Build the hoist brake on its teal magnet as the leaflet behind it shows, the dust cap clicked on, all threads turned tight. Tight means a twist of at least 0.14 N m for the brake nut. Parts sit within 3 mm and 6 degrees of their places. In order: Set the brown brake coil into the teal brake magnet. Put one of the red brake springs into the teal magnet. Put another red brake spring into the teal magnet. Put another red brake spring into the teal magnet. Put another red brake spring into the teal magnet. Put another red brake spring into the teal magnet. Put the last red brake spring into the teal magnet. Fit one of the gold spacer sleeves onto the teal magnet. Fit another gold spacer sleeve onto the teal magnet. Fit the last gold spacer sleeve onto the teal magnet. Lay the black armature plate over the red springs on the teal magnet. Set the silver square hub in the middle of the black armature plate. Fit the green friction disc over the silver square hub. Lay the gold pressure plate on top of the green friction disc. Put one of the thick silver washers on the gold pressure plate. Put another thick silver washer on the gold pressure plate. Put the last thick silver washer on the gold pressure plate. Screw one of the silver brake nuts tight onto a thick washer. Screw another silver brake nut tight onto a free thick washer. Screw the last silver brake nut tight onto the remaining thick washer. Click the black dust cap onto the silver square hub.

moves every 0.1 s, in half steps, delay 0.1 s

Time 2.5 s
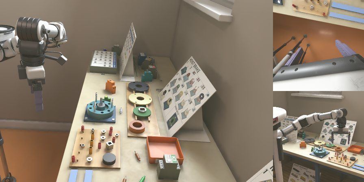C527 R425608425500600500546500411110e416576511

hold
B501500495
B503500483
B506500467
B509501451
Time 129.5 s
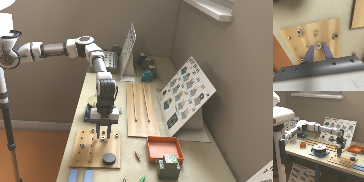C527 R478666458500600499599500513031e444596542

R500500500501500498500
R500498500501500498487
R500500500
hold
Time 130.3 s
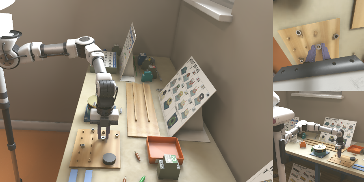C527 R478667458500600500599500512020e444597542

R500484500500500500497
R499464502
R498438510
R493418521502502501500
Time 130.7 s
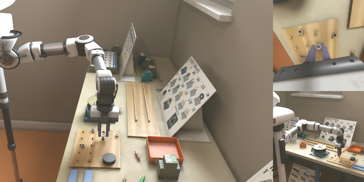C527 R478660459500600500599500513020e443593543

R489412541
R483420560500502500500
R478440582
R474460593499502502500
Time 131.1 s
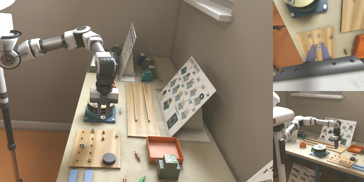C527 R475644471501600500599499511020e438584554

R471478601
R472490603502502501500
R471496605502502501500
R472500603
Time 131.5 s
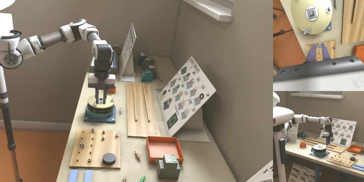C527 R469640492501600500600499510020e428582573

R472500603499502502500e440510585
R472502603e437514582
R471504601500502500500
R475510591502502501500
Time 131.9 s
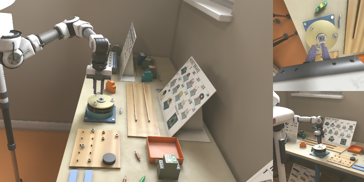C527 R464641510500600499600500509020e418584586

R483520562502502501500
R491528531
R498522510
hold
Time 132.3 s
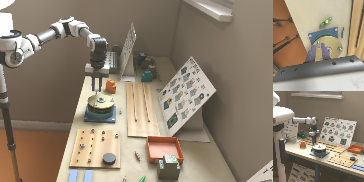C527 R461645522500600500600500507020e409587596

hold
hold
R500504500
R500508500
R498510499
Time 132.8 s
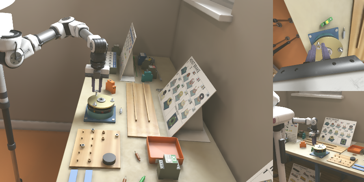C527 R461646522500600500600500508020e409587596

R500514500
R500522500
R500528500
R500522500
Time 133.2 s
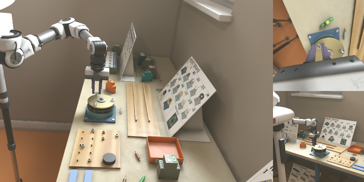C527 R461649522500600500600500508020e409588596

hold
hold
R500502500500500500506
hold
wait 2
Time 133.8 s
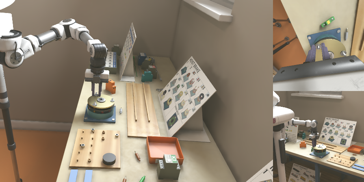C527 R461651522500600500600500508020e410589596

hold
hold
R498498499
R498484499
R502464496
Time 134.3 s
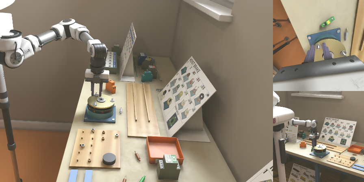C527 R461651522500600500600500508026e410589596

R514446478500490500500
R526442454500480500500
R541462428500474500500
R550486412500472500496
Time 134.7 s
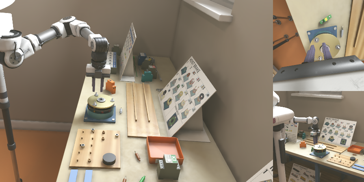C527 R465640515500600500599500517026e416583589

R554500403500470500500
R554500403500470500500
R554500403498470499500
R556502404499472497500
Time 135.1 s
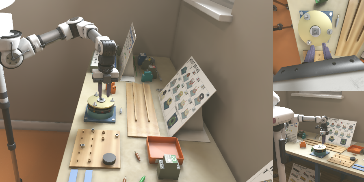C527 R474640498499600500594501534026e426582575

R555508406499472497500
R554518408501472498500
R550538412500470500500
R543558423500472500500
